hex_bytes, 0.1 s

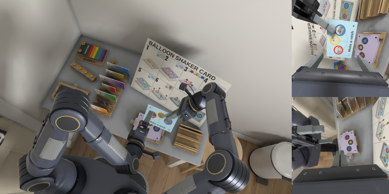R 142 928 256, -63 75 -20, 35 50 79, 2. L 43 932 228, 35 50 79, -20 87 -46, 110. Base. Camera 1109, 4 94 35, 100 -4 0

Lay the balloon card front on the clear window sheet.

800800800800800800FF98077F88618037F980E000800800800
